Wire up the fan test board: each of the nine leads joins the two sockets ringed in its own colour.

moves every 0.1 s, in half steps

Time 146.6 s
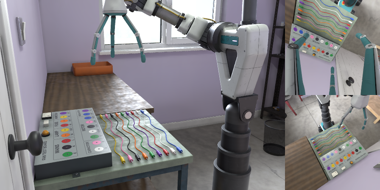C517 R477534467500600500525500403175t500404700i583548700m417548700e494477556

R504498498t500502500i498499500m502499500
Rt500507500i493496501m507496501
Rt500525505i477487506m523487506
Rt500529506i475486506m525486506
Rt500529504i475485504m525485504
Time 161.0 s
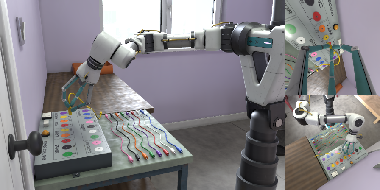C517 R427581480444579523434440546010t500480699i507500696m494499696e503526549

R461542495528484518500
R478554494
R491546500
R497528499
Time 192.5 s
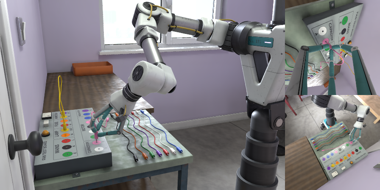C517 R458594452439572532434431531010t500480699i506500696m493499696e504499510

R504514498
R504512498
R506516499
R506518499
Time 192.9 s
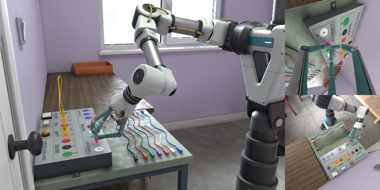C517 R458597452439572532435431531010t500480699i506501696m493501696e504501510

R506520499
R508520499
R508524499
R510526498
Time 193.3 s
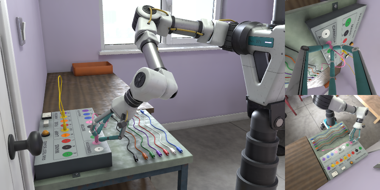C517 R459599452438572532435430531012t500480699i506504696m492504696e504502509

R509528500e493532505
R511526500e492536508
R511530500m516492494e491542510
R509528500e493536505
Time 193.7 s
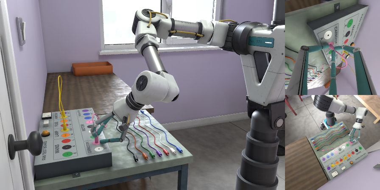C517 R460601451438571532436430531016t500480699i507509696m492509697e503506509

hold
hold
hold
R503508501t500502500i508497503m492497503
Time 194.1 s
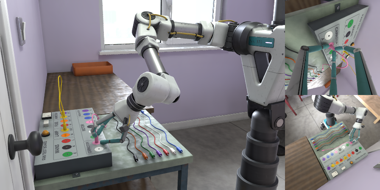C517 R460601451437571532436429531019t500480699i507512697m492511697e503508509

R502496499t500503499i504494501m497495501
R500492500t500507498i499491499m502492499
R500484500i494493498m507494498
R509476496t500506499i492496498m508495498
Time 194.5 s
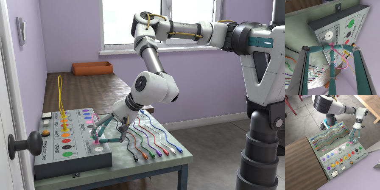C517 R460601451439572532435431531011t500487698i510504697m490504698e503508510

R515468494502498499500t500496502i506505503m495505502
R512442493506494493500t500495502i507507503m492507503
R507414497512486488500e507444512
R504394498518478481500i502501500m498501500e513428519
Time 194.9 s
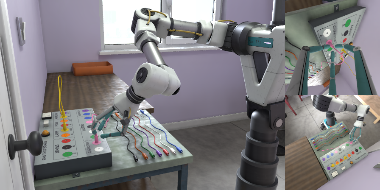C517 R461594450440573532432432527023t500483699i515509700m485509700e503503511

R503388501523470477500e515424520
R501388502526468474500
R502388504527466473500i499500500
R501392508527466473500
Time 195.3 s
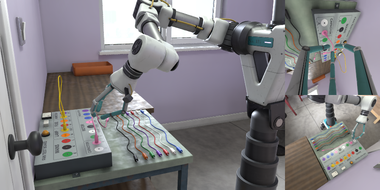C517 R462579451444576532422438509022t500483699i515509700m485509699e506491515

R501392513529466472500
R498394521529466472500e520444526
R498396529527466473500e520446526
R497404543527466473500
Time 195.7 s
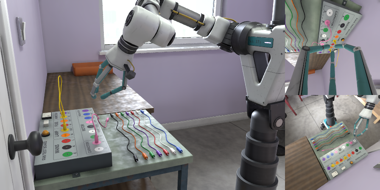C517 R462562453449579534414452485021t500483699i514509700m485509699e509482518

R499412557527466473500
R497426573527466473500
R498440584529466472500
R496458591529466472500
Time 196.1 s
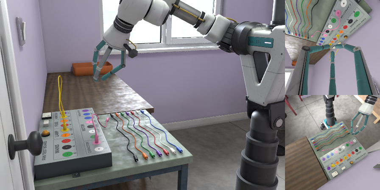C517 R461548465456582537413471460021t500483699i514509700m485509699e511476527

R497470597530466474500e517476569
R496484600528466475500e523470567
R495490603527466473500e522474565
R497500602527466473500
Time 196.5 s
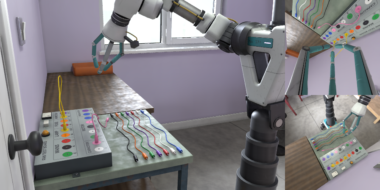C517 R460545481460582542420491441021t500483699i514509700m485509699e514472538

R495508603529466472500
R495516603529466472500
R496520600529466472500
R497526597527466473500e507522565
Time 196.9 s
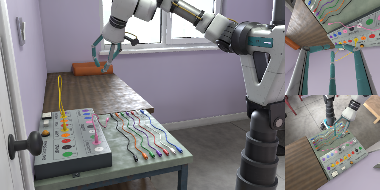C517 R459547498464581547433513427021t500483699i514509700m485509699e515474550

R496532596527466473500e508522562
R497540593527466473500
R498546590527466473500
R498556584530466474500
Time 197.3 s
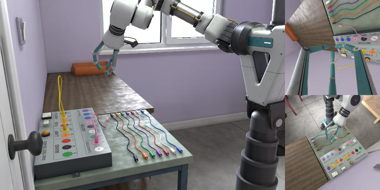C517 R459553513467579552451533419021t500483699i514509700m485509699e517477559

R499566577530466474500
R498576566527466473500
R501586556527466473500
R500592546527466473500
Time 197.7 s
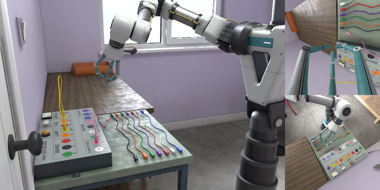C517 R458564525468575558473551419021t500483699i514509700m485509699e516484565

R502598534527464473500
R502600523527464473500
R503604516527466473500
R503604512528466475500
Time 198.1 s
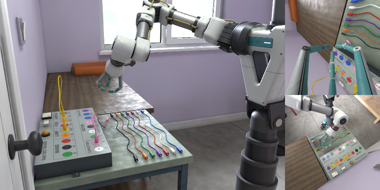C517 R458580531468571563498566425021t500483699i514509700m485509699e512491563

R503604507528466475500
R503606503527464473500e470570472
R504604500526466474500e472586475
R504600500520474480500e477586482
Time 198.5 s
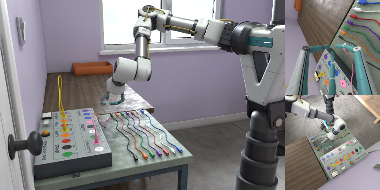C517 R458597532466566567521575437021t500483699i514509700m485509699e507501558

R504588500512484488500e483572486
R503560501e490542487
R502534499e495524493
hold
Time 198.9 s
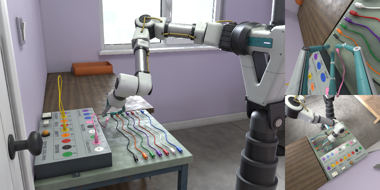C517 R458608532465564568529577443021t500483699i514509700m485509699e505509555

R504504498
hold
hold
hold
R495514493e497526497
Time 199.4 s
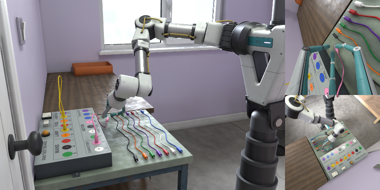C517 R458609532465564568530577443021t500483699i514509700m485509699e505510555

R486532489e495548498
R487546490500502500500
R493548494
R498532496
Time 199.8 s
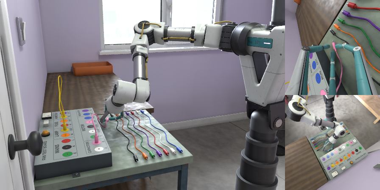C517 R456615531465564569529577443021t500483699i514509700m485509699e504517554

hold
hold
R502502499m500501501
hold
Rm499502501
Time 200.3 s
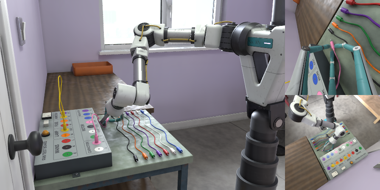C517 R456617531465564569529577443019t500483699i515506699m486506699e504518553

Rt500497500i477489490m523489490
hold
hold
Ri484499494m515498494
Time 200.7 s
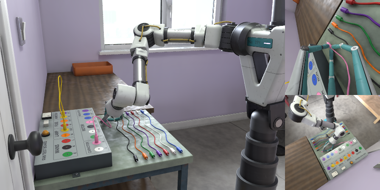C517 R456618531465564568529577443010t500480699i508498696m494498695e504519553

Ri484501495m514500495
hold
Ri484499495
Rm515498495
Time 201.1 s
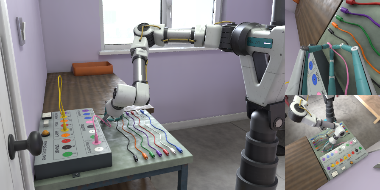C517 R456618531465564568529577443010t500480699i507500696m493500695e504518553

hold
hold
R503456501489504500500
R501416502478508501500
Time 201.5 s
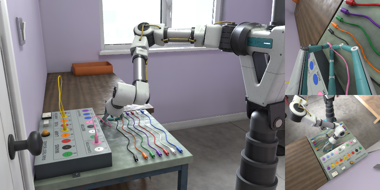C517 R455616531466566567529575441010t500480699i507500696m493500696e504518554

R502382504468514501500
R502374504461516500500e542436591
R502374504456518500500e548440595
R499374503454520500500
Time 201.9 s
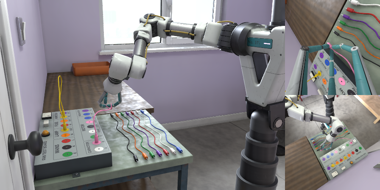C517 R456597531471579554523561424010t500480699i507500696m493500696e510508568

R499374503454520500500
R499376503454520500500
R498378501454520500500e552472569
R499378498454520500500e552472563
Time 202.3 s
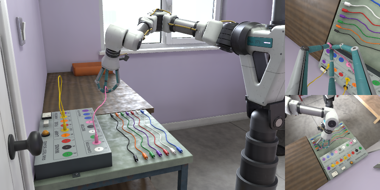C517 R455579530476590536513539409010t500480699i507500696m493500696e519502581

R498376495454520500500
R496378491454520499500
R491382484454520499500
R488386477454520499500
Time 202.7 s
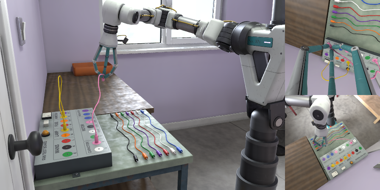C517 R454561527479597514502515401010t500480699i507500696m493500696e526498589

R482392464454520500500e516482511
R476402451454520500500e510480502
R471420434454520500500
R465442421454520500500
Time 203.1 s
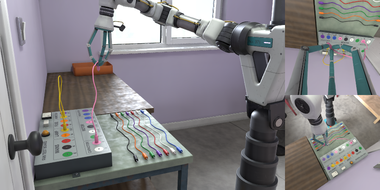C517 R450546518479597492491490401010t500480699i507500696m493500696e528495589

R461480417454520500500
R462516418454520500500
R468554433452520501500
R478582451452520501500
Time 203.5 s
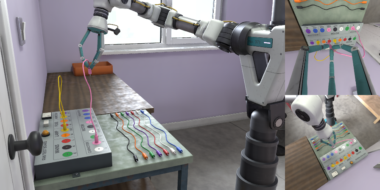C517 R444549504477593470481466408010t500480699i507500696m493500696e526497588

R489602470452520501500e526568550
R495612485452520501500e539572559
R500616496452518501500e544570559
R503616501455518502500e545564552
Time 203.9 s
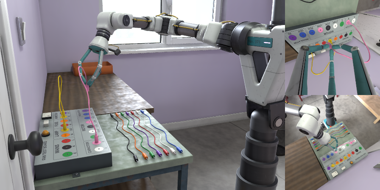C517 R442566500473582450472444422010t500480699i507500696m493500696e530508596

R503608503466514502500e534552538
R504594500
R505578498
R504564498
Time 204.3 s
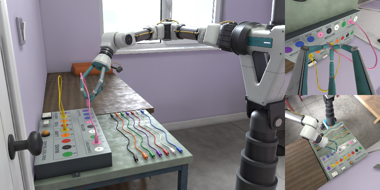C517 R442581500470576442468435431010t500480699i507500696m493500696e534515601

R504556498
R502548499
R504534498
R504520498
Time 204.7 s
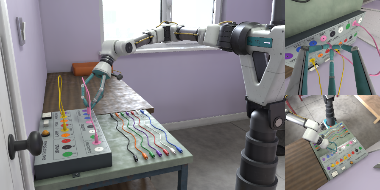C517 R442588500470576442468435431010t500480699i507500696m493500696e534517600

hold
hold
hold
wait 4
R501508497503500497500
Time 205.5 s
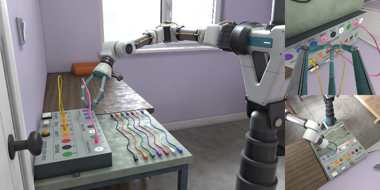C517 R442589500469576442468435431010t500480699i507500696m493500696e534517600

R500518496506500493500
R500524496506500493500
R501522497
R504516498
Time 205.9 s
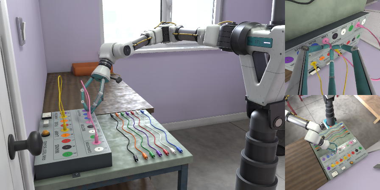C517 R442593500472578444466438430010t500480699i507500696m493500696e531518598

R504512498
R504512498
R504514500
R505514502
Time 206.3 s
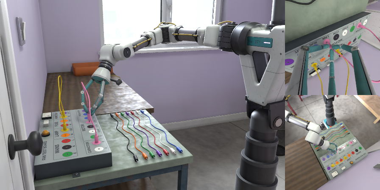C517 R442596500472578444466437430010t500480699i507500696m493500696e531518598

R505516502
R505520502
R505522502
R506526504
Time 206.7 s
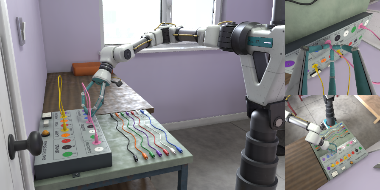C517 R442597500472578444467437430010t500480699i507502696m493503696e531519598

R509524505
R510528507
R510532507
R510534507
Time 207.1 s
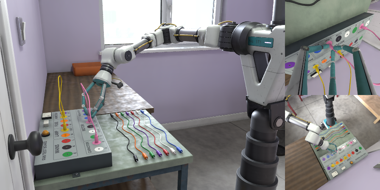C517 R442599501471577443467436430014t500480699i507507697m492506697e532520599

R510536507i485491494m516491494
R510534507i485491494m516491494
hold
hold
